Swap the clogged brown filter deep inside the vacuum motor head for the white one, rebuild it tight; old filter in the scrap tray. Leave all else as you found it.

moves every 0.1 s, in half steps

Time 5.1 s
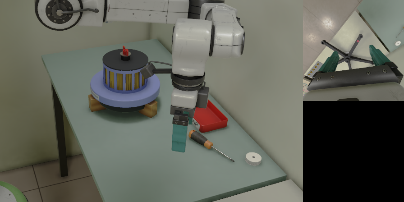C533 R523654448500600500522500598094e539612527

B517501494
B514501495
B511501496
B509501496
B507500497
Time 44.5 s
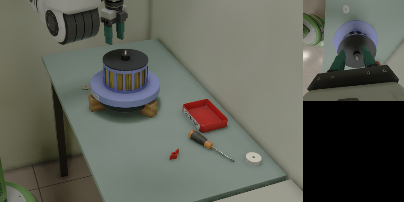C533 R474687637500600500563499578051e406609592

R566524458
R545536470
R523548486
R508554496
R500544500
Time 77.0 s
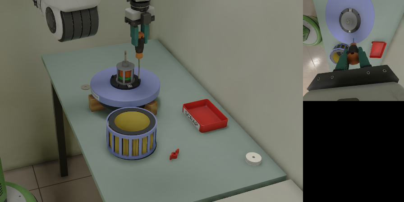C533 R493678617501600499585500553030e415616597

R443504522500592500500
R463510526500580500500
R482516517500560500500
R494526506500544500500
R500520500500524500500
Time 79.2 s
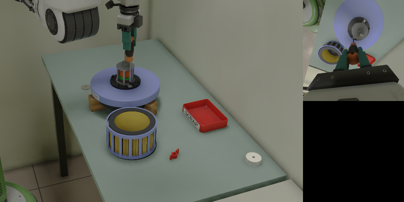C533 R486684621502600499532500595030e408622593

R498510499502382501500e499510497
R498510499499382502500e499514497
R498510499499384502500e501516498
R499510497499384502500e501514498
R499510497499382502500e503516499
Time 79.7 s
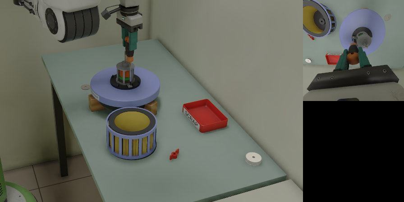C533 R487684620502600501432501573030e408624593

R498510499499382502500e504518499
R499510497499384502500e504520499
R499510497497384501500e508520500
R500510500497384501500e508522500
R500510500497382501500e510520501
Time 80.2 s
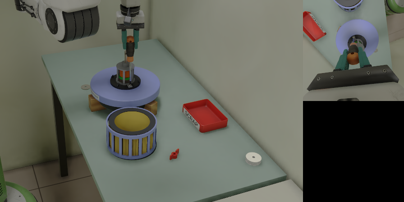C533 R487684621501600502403501476030e409628592

R500510500497382501500e508522500
R498510499497384501500e505526497
R498510499497384501500e507526498
R498510499497382501500e507524498
R498510499497390501500e506528495
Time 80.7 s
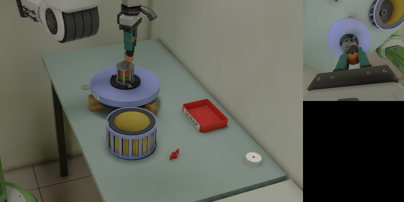C533 R487684621499600502475501403030e410633592

R499510497497430501500e505520497
hold
hold
hold
R499500497
R499490497497508501500
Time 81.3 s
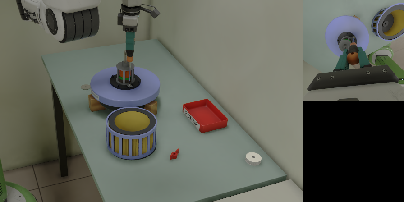C533 R487684621498600501494500400030e411635592

R501488498498546499500
R501492498500590500500e495478503
R499498497500610500500e493474502
R498500499500614500500
R498500499500616500500e494482500
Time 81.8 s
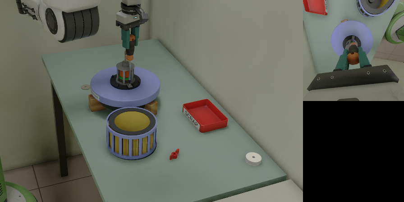C533 R487683620499600501420500440030e410631593

R498498499500616500500
R498498499500614500500e492482500
R498500499500614500500
R498500499500616500500e496482501
R498500499500616500500
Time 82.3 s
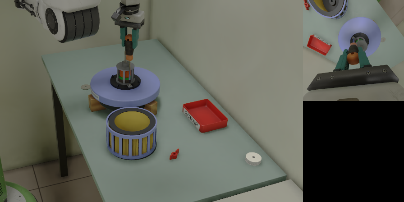C533 R486683620501600501409500541030e408626593

R497500501500616500500
R497500501500616500500e497482501
R499498502500614500500
R499498502502614501500
R500500500500616500500e501488503
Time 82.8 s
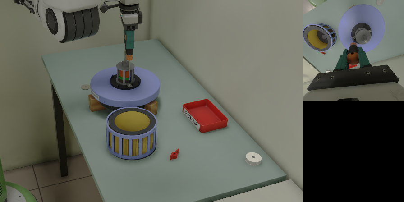C533 R486683621501600500492500600030e408623593

R500500500500616500500
R499500502500616500500
R499500502500616500500e503488503
R501500503500616500500
R502498501501614498500
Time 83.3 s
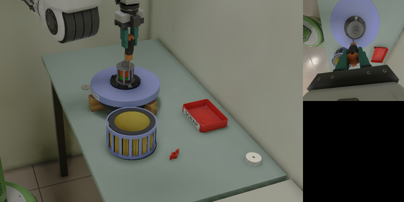C533 R486683621500600499584500555030e409620594

R502498501501614498500e504494501
R500498500500608500500
R500500500500568500500
R500502500500526500500
hold
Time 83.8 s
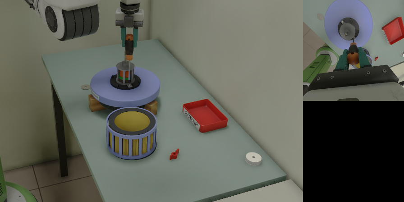C533 R486683621500600499600500495030e409619594

hold
hold
R500504500
R500508500
R500510500
R502510501
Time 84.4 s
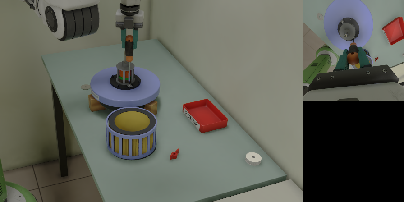C533 R486684621500600499600500495030e409620594

R502508501
R500510500500492500500
R498510499501452498500
R498510499501410498500e492516493
R499510497500390500500e497512497
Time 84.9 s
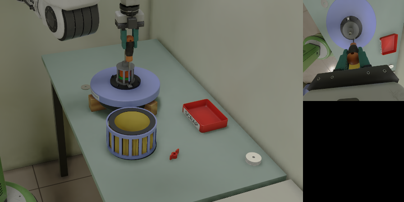C533 R486684621500600499592500538030e409621594

R501510498500384500500
R499510497500382500500
R499510497501382498500
R501510496501384498500e496522492
R501510496501384498500e497514495
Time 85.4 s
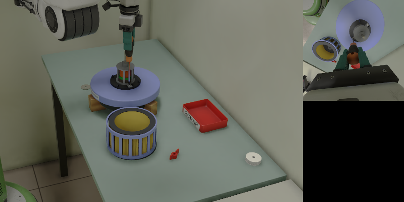C533 R486684621501600500511500599030e408625593

R501510498501384498500
R503510499501382498500
R502510501501382498500e502528494
R502510501501388498500e503520497
R500510500501414498500
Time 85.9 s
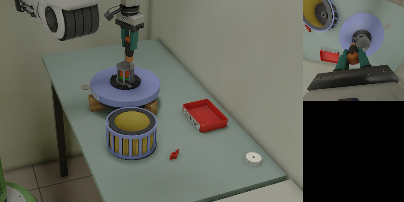C533 R487684620501600500420500560030e409629592

R500510500502444501500
R500510500502458501500
R499510502502460501500
R499510502502460501500
R499510502502456501500
